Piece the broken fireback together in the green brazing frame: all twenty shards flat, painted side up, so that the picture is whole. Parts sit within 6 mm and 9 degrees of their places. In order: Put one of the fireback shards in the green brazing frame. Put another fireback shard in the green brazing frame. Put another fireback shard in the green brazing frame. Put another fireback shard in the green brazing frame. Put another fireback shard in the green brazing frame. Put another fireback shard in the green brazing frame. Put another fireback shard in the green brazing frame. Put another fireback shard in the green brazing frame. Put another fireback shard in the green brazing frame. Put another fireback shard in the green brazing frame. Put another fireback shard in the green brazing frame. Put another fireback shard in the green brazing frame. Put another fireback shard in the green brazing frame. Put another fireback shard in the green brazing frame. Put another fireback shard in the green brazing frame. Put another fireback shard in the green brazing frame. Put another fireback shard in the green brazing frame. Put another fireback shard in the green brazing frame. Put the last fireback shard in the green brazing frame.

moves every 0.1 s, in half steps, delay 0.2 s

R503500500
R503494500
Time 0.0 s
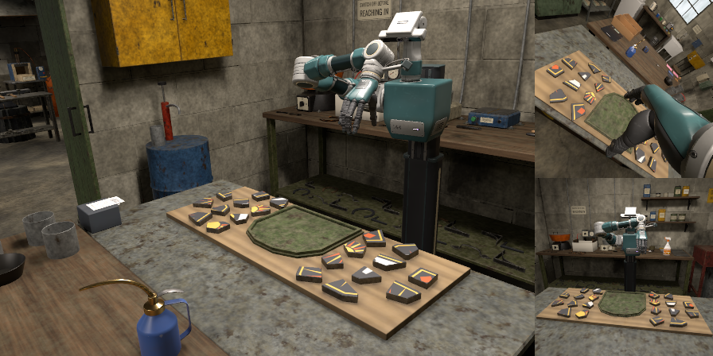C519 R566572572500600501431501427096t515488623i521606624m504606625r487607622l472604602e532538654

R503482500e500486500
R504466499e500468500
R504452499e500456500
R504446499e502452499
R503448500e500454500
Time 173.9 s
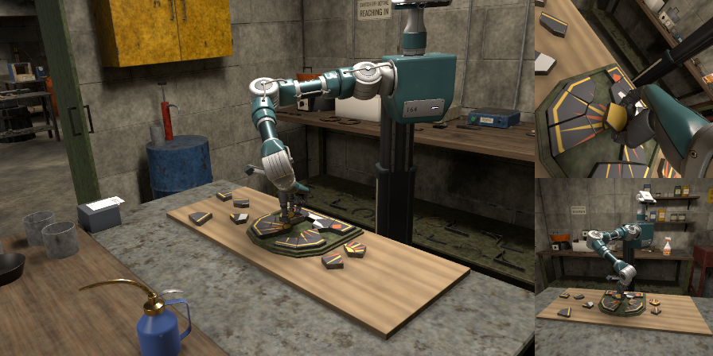C519 R511638566500600501546499589048t515514625i524575626m507579625r490543556l478542551e494551611

R508506501
R504498502499500498500
hold
R501496502
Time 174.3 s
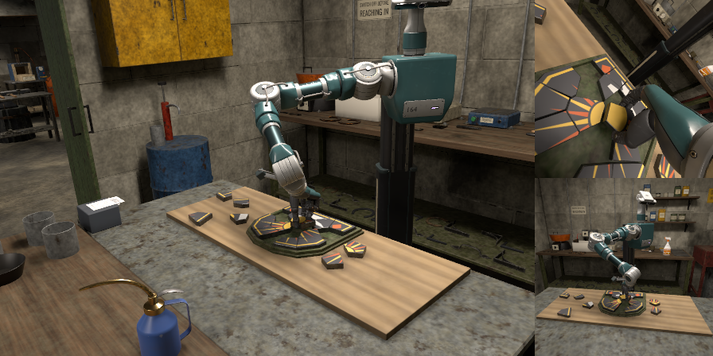C519 R518641565500600501550499587048t515514625i524575626m507579625r490543556l478542551e495554608

hold
R501500502
R501502502498502501500
R500506503t504538489
R500506503
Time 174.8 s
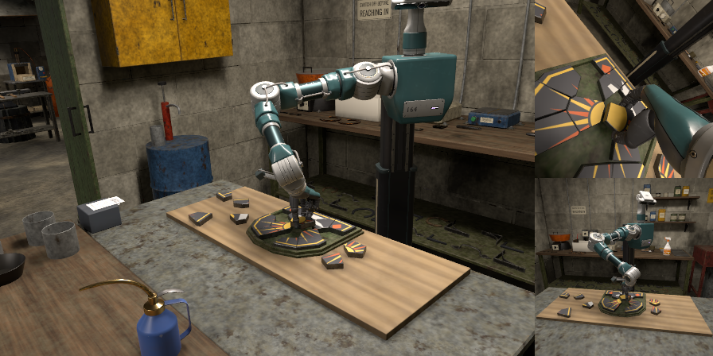C519 R517641565501600501550499587048t515514625i524575626m507579625r490543556l478542551e495553608

R501508502
R504508502
R502508503
R502508503
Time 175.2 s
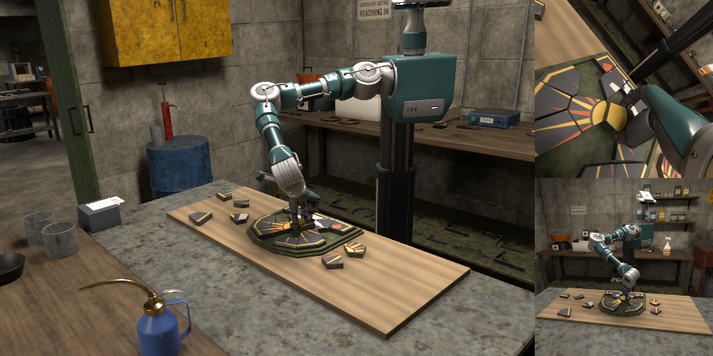C519 R517643565500600500551500586048t515514625i524575626m507579625r490543556l478542551e495554608

R501508502
R501508502
R501508502
R501506502
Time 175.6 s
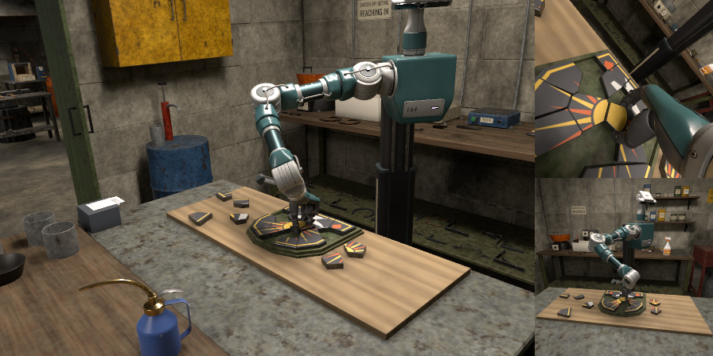C519 R517646565500600500551499586048t516514625i524575626m507579625r490543556l478542551e495555607

hold
hold
hold
hold
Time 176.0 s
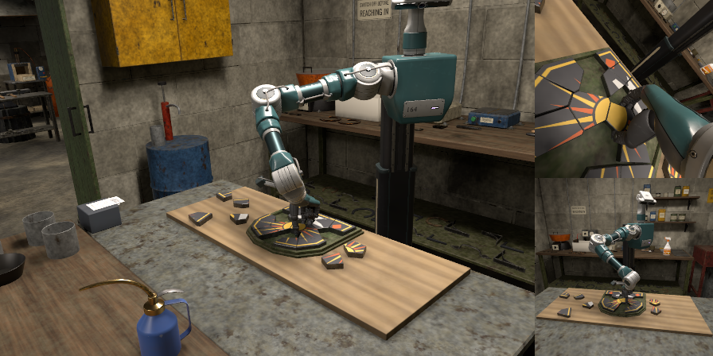C519 R517647565500600500551499586048t516514625i524575626m507579625r490543556l478542551e496556607

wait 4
R502498503t502526495i498486497m499487497
Rt500506500i499497500m500497500
Rt500499500i500501500m500501500
Rt500499500i500502500m500501500
Rt500499500i500502500m500502500
Rt500499500i500502500m500502500
Rt500494500i500507500m500507500r500499502l500499501
Rt500496500m500505500r500496504l500500503
Rt500499500m500502500r500499505l500499503
